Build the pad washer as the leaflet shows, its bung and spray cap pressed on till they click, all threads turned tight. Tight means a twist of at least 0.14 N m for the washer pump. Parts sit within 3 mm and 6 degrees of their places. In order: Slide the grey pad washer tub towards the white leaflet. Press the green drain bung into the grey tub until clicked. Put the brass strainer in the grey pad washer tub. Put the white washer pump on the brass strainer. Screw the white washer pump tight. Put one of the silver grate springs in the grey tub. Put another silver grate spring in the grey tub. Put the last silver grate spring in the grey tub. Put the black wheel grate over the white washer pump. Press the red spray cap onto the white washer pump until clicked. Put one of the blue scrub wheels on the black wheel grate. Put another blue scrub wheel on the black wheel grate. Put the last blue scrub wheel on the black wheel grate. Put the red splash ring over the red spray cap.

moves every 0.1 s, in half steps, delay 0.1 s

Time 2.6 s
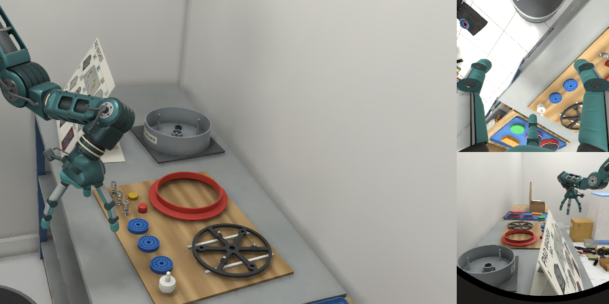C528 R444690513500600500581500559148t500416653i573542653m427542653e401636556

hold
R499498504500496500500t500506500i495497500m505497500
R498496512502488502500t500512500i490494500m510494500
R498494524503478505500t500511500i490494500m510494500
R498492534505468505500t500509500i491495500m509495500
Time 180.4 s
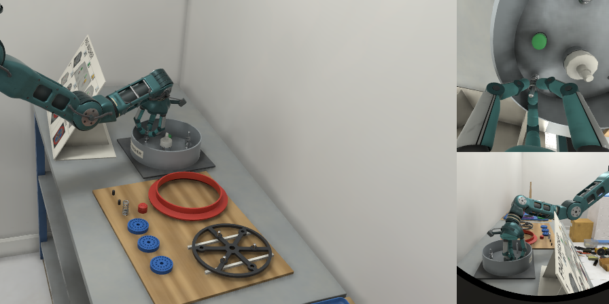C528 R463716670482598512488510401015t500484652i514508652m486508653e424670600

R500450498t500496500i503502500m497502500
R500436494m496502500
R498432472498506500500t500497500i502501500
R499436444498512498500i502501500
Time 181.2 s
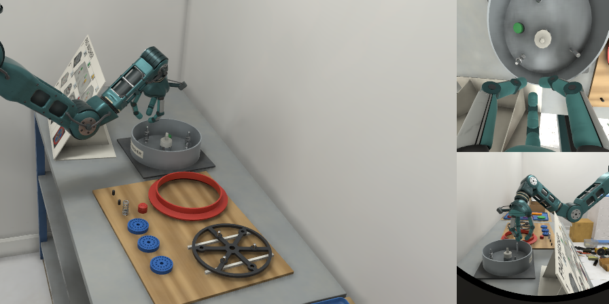C528 R462695650487598513474509404025t500479652i518511652m482510653e422679590

R498516390494526496500
R497522390492526496500
R498528392492526496500
R498532392492528498500
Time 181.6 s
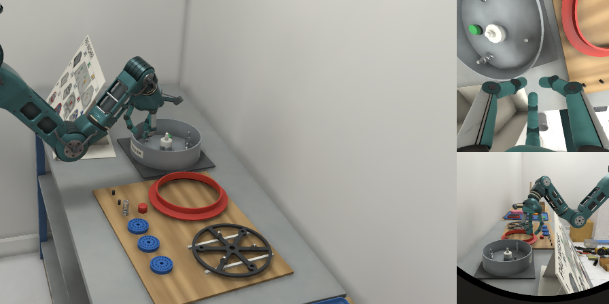C528 R462698626493599511455507411025t500479652i518511652m482510653e416689578

R496530392492528498500
R498526394492530496500
R498520392492532496500
R498514392492532498500
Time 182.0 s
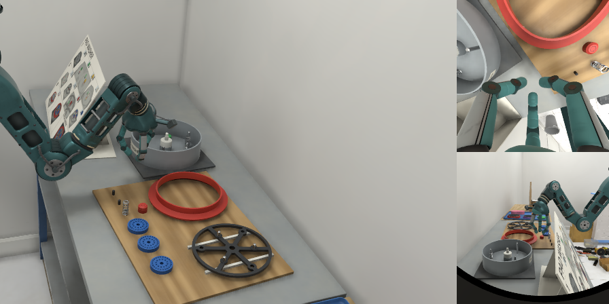C528 R462704602497600507436504423025t500479652i518511652m482510653e409695566

R498508392492532498500
R498506394492534498500
R496510406492530500500
R498518424494524500500
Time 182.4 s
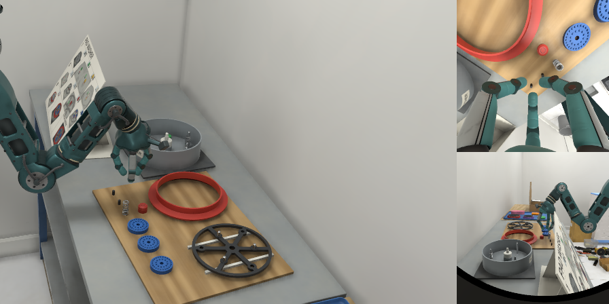C528 R461706578500600503419501441025t500479652i518511652m482510653e404698558

R499524450496516500500
R500524474496508500500
R501516490498504500500
hold
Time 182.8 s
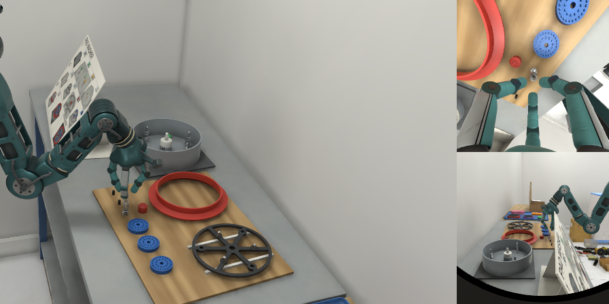C528 R461711568499600500413500450025t500479652i518511652m482510653e399700556

hold
hold
R500514500498500498500
R500530502
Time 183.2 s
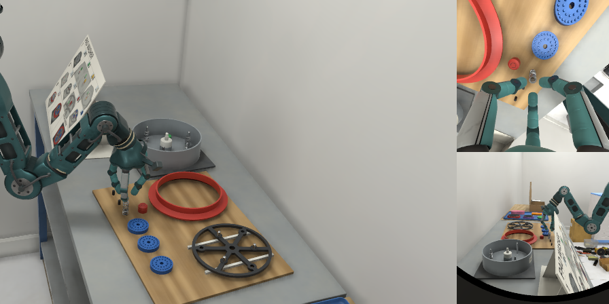C528 R461712568500600500413500450025t500479652i518511652m482510653e398700556

R500534502
R500530500
R500518500
R500506500
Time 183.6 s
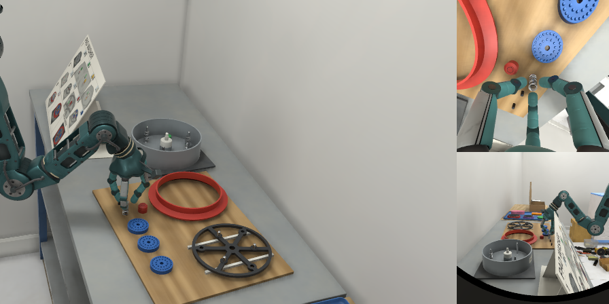C528 R461718568500600499413500450025t500479652i518511652m482510653e394701556

hold
R500500500
Rt500503500i498499500m503498499
Rt500505500i494496500m505497499
Ri492495500
Rt500505500i496498500m504498500
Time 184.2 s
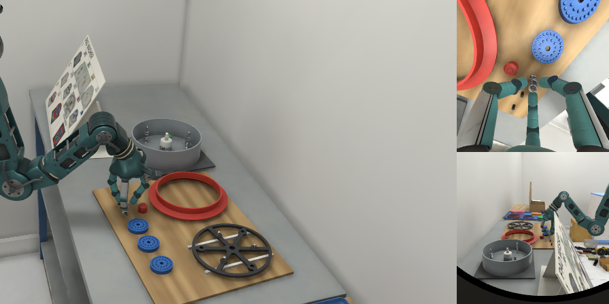C528 R461718568500600499413500450018t500482652i515509652m485509652e394701556

Rt500505500i496498500m504498500
Rt500501499i498499499m502499499
Rt500504497i492495496m507496496
Rt500508495i487492492m512493493
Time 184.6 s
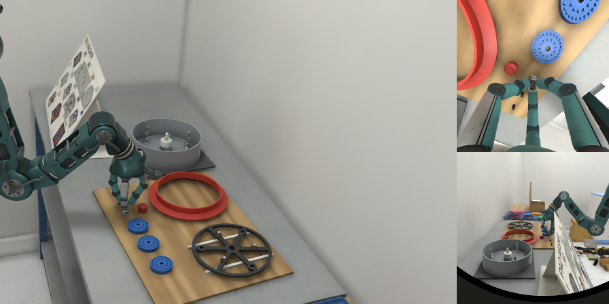C528 R461718568500600499413500450014t500485653i513507653m487508653e394701556

R500498500t500510495i486492492m513493492
R500486500
R500470500
R500450500i488493493
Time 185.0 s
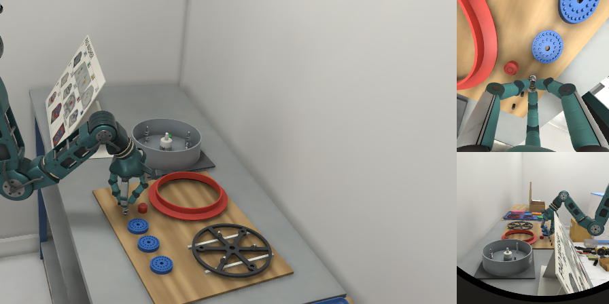C528 R461716568500600499413500450011t500485652i511506652m488507652e396701556

R500432502m512493493
R502428508502498496500
R507434518501492490500
R516456541503482478500
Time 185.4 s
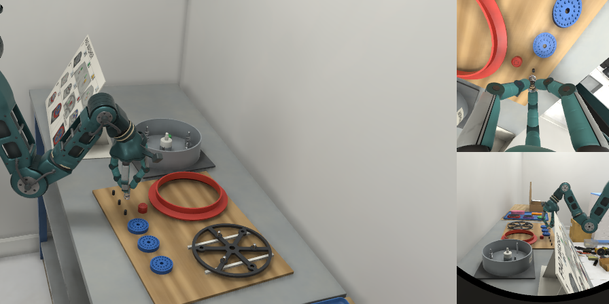C528 R461702570503600500414503449011t500485652i511507652m488507651e406697557

R526480571506472466500
R530498596506460464500
R529502615504452470500
R523490621497448490500
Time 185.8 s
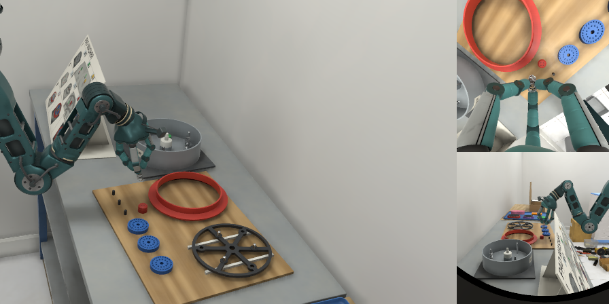C528 R468698587525596507432523430011t500485652i511507652m488507651e402699562

R519474623489446511500
R519466621483446525500
R521466617482446531500
R527480613483450525500
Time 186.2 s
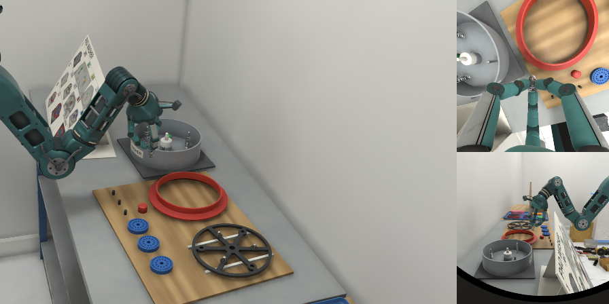C528 R472692613512599506464510407011t500485652i511507652m488507651e422685578

R530500606489456517500
R529518588496464508500
R526530567500474502500
R518532541502484500500
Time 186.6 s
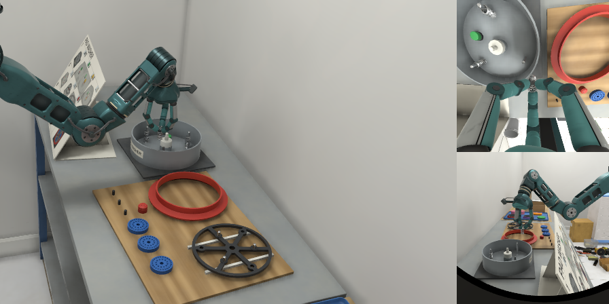C528 R477693635500600500494500400011t500485652i511507652m488507651e430672589

R509528521502492500500
R504518506
hold
R502502498500500498500
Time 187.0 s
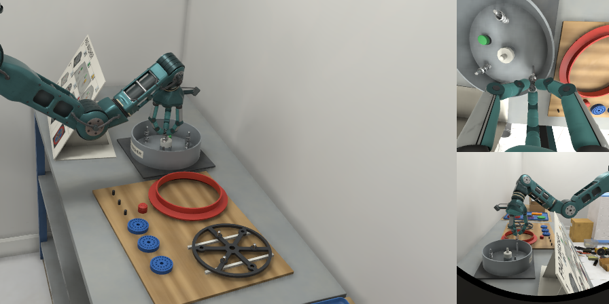C528 R479698639500600500500500400011t500485652i511507652m488507651e431672590

hold
R500500500
R500502500
R500510500
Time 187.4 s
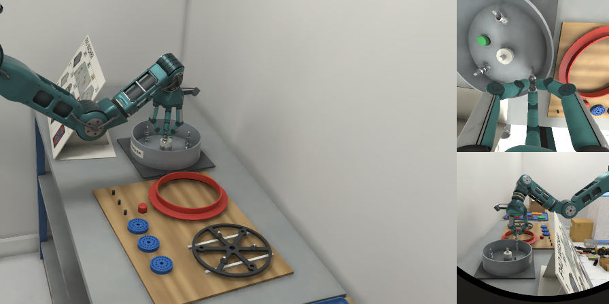C528 R479699639501600500500500400011t500485652i511507652m488507651e430672590

R500518500502500502500
R500518500
R500516498
R500516498
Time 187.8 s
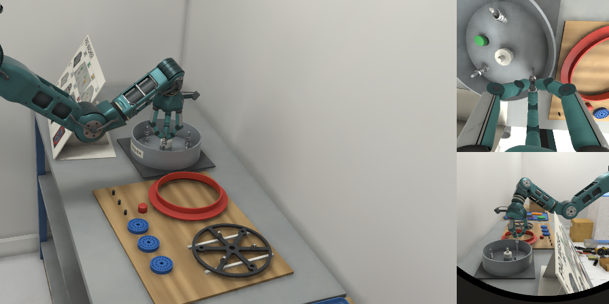C528 R479702639500600501500501400011t500485652i511507652m488507651e430673589

R500518500
R500522500496502500500
R500526500494502500500
R500522502492500500500
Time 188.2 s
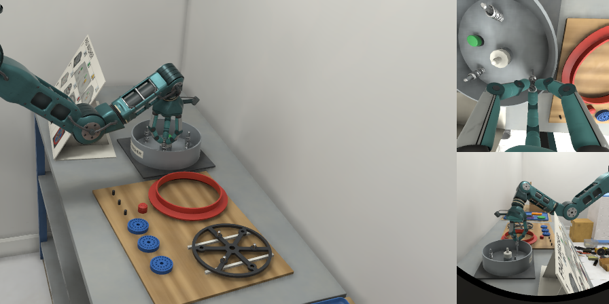C528 R479707639499600498499498400011t500485652i511507652m488507651e429674589

R500516502488498499500
R500512504486500499500
R498514502486500501500
R500514502486500501500
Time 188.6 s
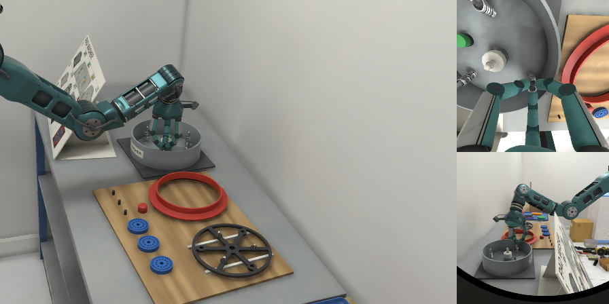C528 R479711639499599489499489401011t500485652i511507652m488507652e429672592

R500514502486500499500
R500514502488500499500
R500514502490500501500
R500518502492500500500
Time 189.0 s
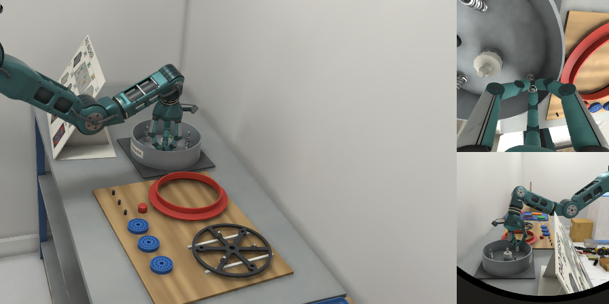C528 R479714639499598479499479402011t500486651i511507652m488507652e429670595

R502522500
R500514500
R500506500
hold
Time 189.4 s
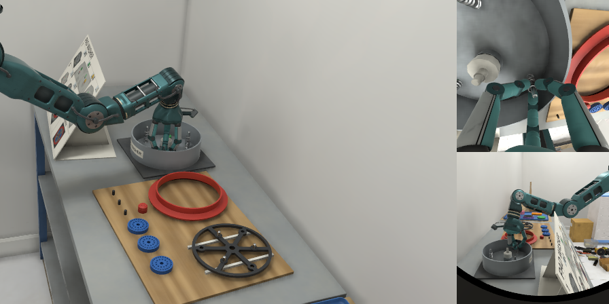C528 R479717639499597478499478403011t500486651i511507652m487507652e429670596

hold
R502500500t500506498i491495495m510494495
R502498500t500502499i497498498m503498498
Rt500499500i501500500m499500500
R500494500t500499500i501501500
R500484500t500498500i502501500m499501500
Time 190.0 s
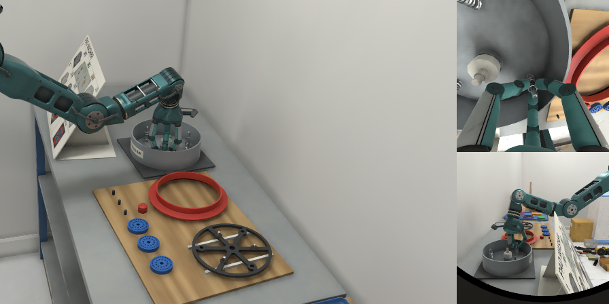C528 R479716639499597478499478403014t500485651i513507652m486508652e429669596

R500470500t500498500i502501500m498501500
R500452498t500494500i506504500m495503500
R502438494t500493500i507504500m494503500
R515434475502506500500t500494501
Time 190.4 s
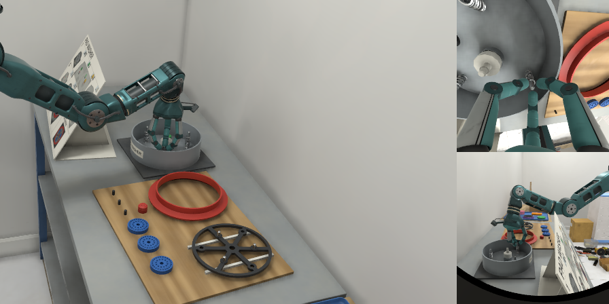C528 R480708639500598478499478402022t500480652i516509652m483510652e430667596

R527440452504514500500
R538454428504518500500
R547470411504522502500
R550482405506524502500
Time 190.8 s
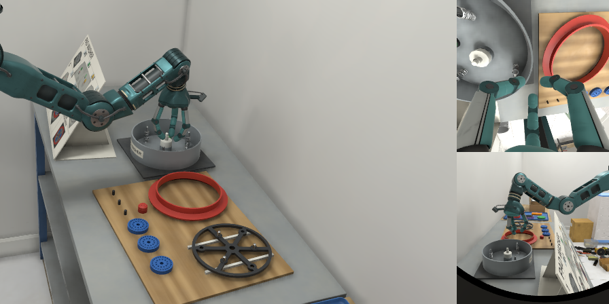C528 R486697627498598481489481403031t500476653i520512652m479512652e436666589

R553488407506524500500
R550492405504524498500
R550492405504524498500
R550492405506524498500
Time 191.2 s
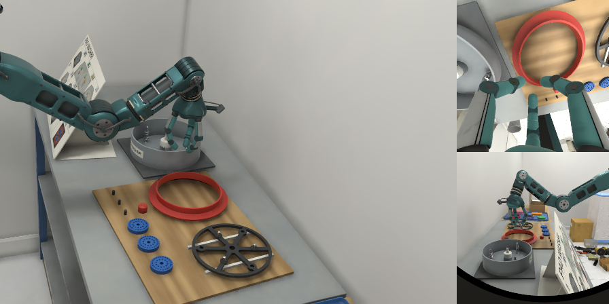C528 R497694606495599486471485406031t500476653i521512652m479512652e442666576

R552492405506524498500
R550492405504522498500
R550492405504522496500
R551492407504524496500
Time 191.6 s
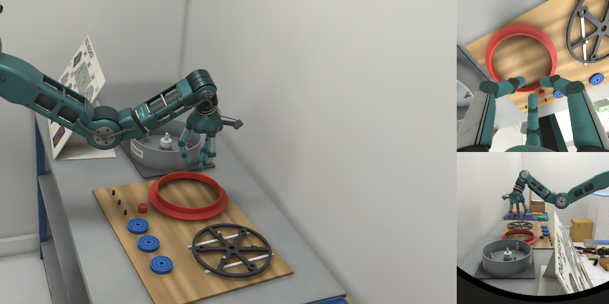C528 R509692585494599491454490412031t500476653i521512652m479512652e447663564

R550492405504524496500
R550492405506524496500
R550492405506524496500
R550490405504524496500
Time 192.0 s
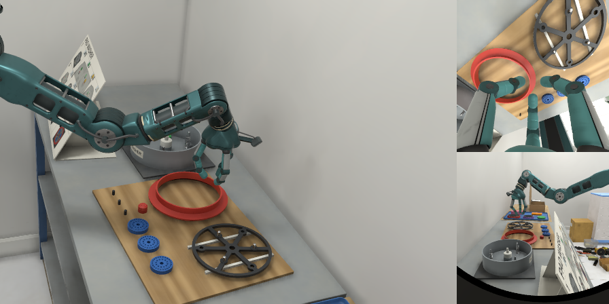C528 R520691564496600496438495422031t500476653i521512652m479512652e451656552

R549490409504524494500
R543492419502520494500
R536494432502516496500
R527496450502512496500
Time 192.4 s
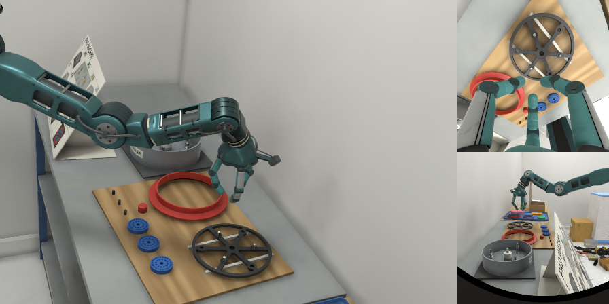C528 R530689545498600499426498433031t500476653i521512652m479512652e455645542

R518496469500508498500
R509498485500504498500
R504498496500502498500
hold
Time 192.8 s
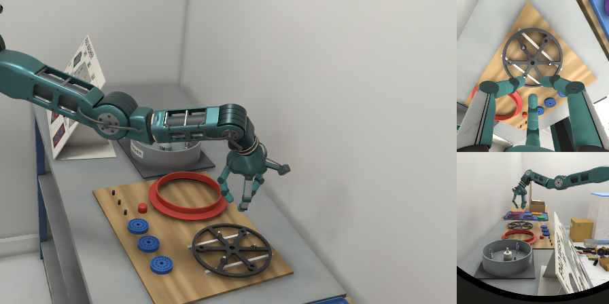C528 R534688539500600500422500437031t500476653i521512652m479512652e456641539

hold
R498502500
R498510500e500510500
R500524500e500522500
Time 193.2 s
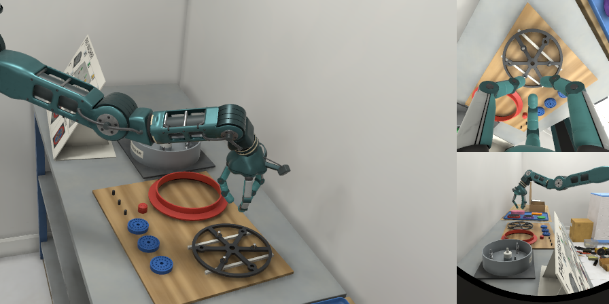C528 R534689539500600500422500437031t500476653i521512652m479512652e456642539

R500538502e500536500
R500548502e500542500
R500544500e500538500
R500534500e500534500
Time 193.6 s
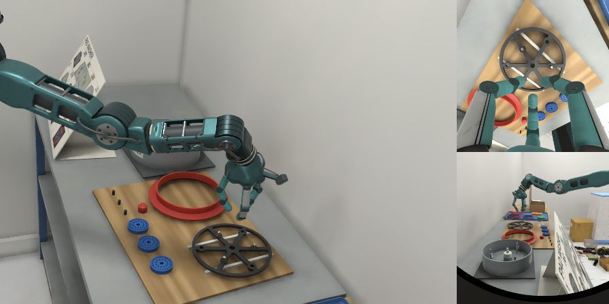C528 R534698539500600500422500437031t500476653i521512652m479512652e455650539

R500532500e502534500
R500534500e502536500
R500538500e500538500
R500534500e500536500
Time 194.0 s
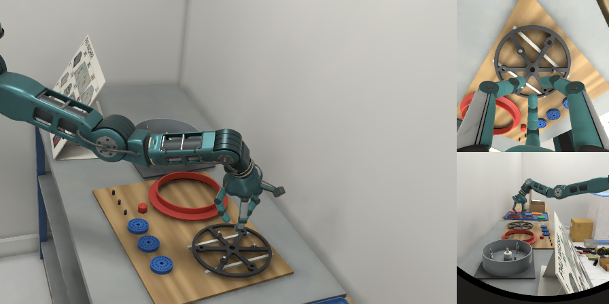C528 R534706539500600500422500437031t500476653i521512652m479512652e456658539

R500530500e502534500
R500518500e502526500
hold
hold
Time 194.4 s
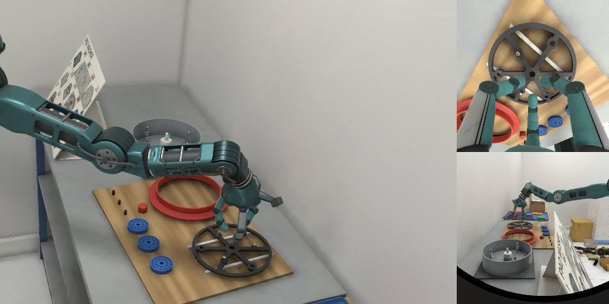C528 R534711539500600500422500437031t500476653i521512652m479512652e456664539

hold
hold
hold
R500510500t500494500i505503500m495503500
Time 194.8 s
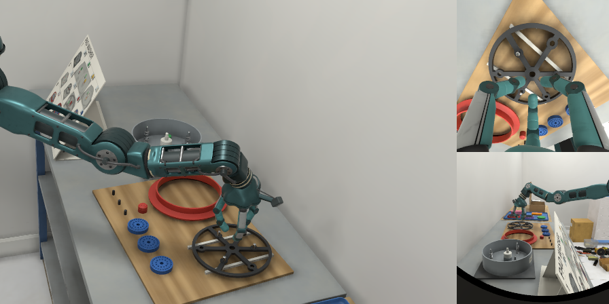C528 R534711539500600500422500437031t500476653i521512652m479512652e456663539

R500518500t500491500i508505500m492505500
R502522502500502500500
R502522502
R502522500
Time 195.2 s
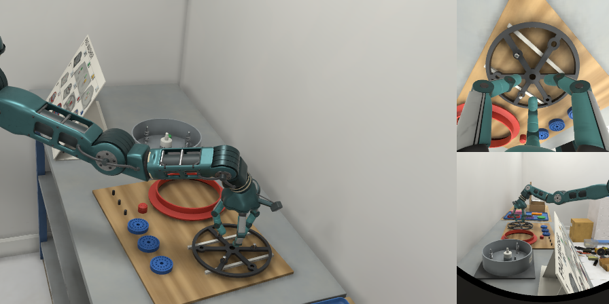C528 R534715539500600500422500438048t500467653i528516652m472516652e455664540

R500522500
R500522500
R500524500
R500522500
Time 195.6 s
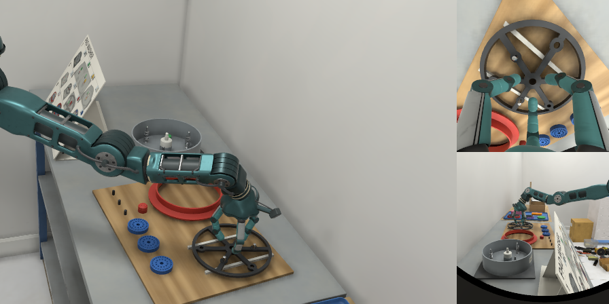C528 R534720539500600500422500438049t500467653i529517652m471517652e455665540

R500522500
R500522502
R500518502
R500512500
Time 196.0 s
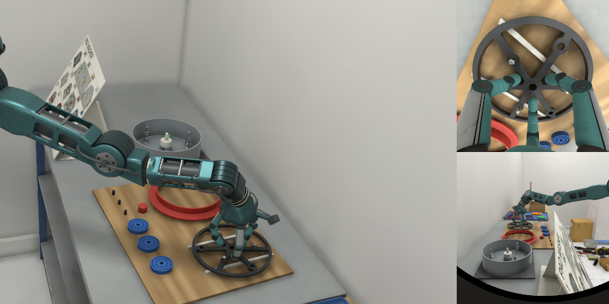C528 R534725540500600500422500438050t500467653i529517652m471517652e455665540

hold
hold
hold
Rt500505500i496498500m505497500
Ri491495500m509495500
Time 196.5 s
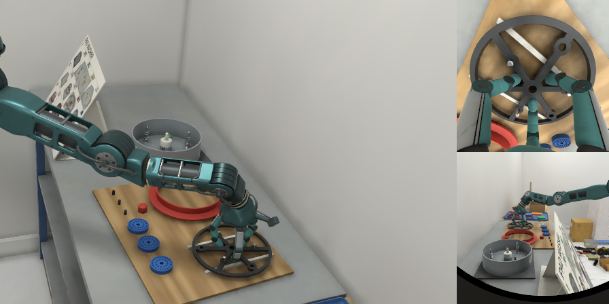C528 R534725539500600500422500438048t500468653i528516652m472516652e455665540

Rt500505500i495497500m504498500
Rt500505500i496498500m504497500
Rt500501500i499499500m501499500
Rt500510496i487492494m514492494
Rt500519491i475485486m526485486
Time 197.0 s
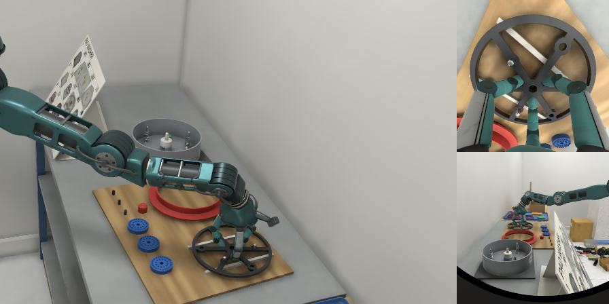C528 R534725539500600500422500438037t500473653i523514653m477513653e455665540

Rt500526487i468481479m533481478
Rt500524488m531482479
hold
R500490500i471483481
R500476500
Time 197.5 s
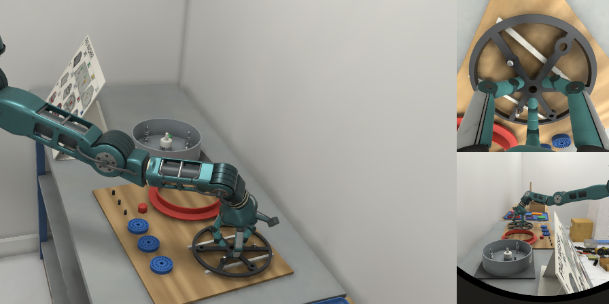C528 R534725539500600500422500438031t500476651i520512651m479512652e455665540

R500458500
R500440500
R496428506500498500500
R493424514500496500500
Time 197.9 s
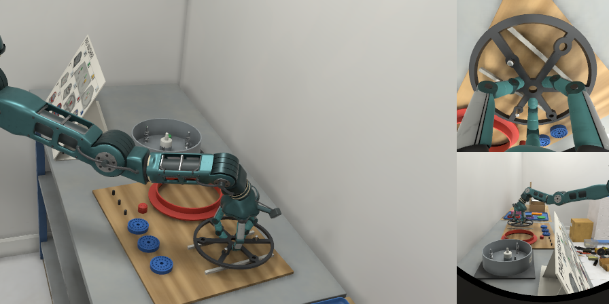C528 R534715539500600500422500438031t500476651i520512651m479512652e456664540

R484434535500488500500
R472450566500478502500
R459470589498472502500
R456484597500468500500
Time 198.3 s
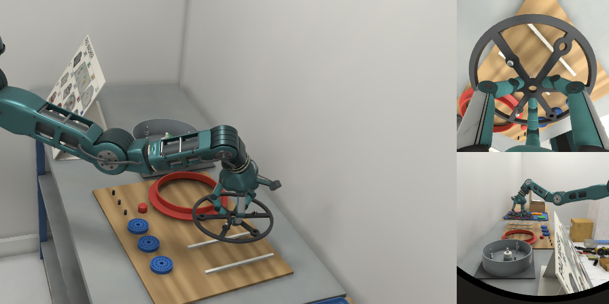C528 R529702550500600500430500429031t500476651i520512651m479512652e455668546

R454494601500466502500
R454498601500466502500
R456498601500466502500
R456498599500466502500
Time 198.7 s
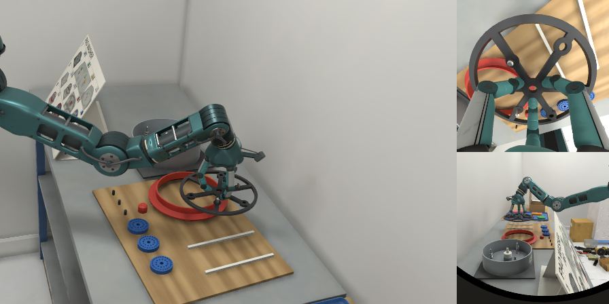C528 R519701572500600500450500413031t500476651i520512651m479512652e453675557

R456498599502466500500
R454498599502468500500
R456496599500468502500
R456498599500466502500
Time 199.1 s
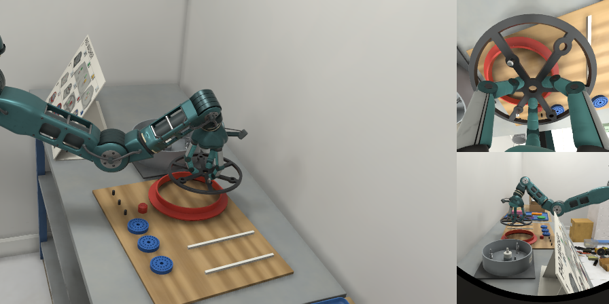C528 R509700594500600500474500404031t500476651i520512651m479512652e450678569

R456498601500466502500
R456498599500468500500
R456498599502468500500
R454498599502466500500
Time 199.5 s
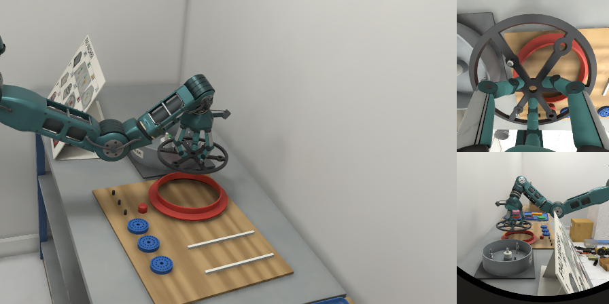C528 R498700619500600500502500400031t500476651i520512651m479512652e447677581

R454496599500466500500
R456496599500466500500
R456500599502468500500
R456502597502468500500
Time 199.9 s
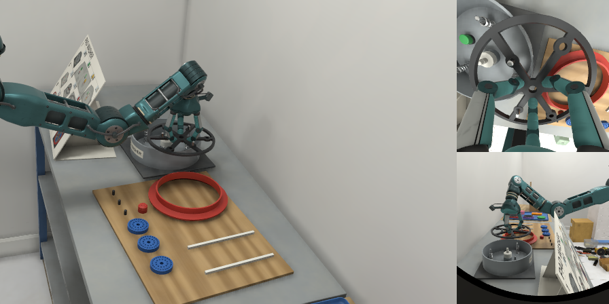C528 R490699638500600499525499403031t500476651i520512651m479512652e443672594

R459510591500470502500
R466520576500474500500
R475526554502482500500
R486528531502490500500
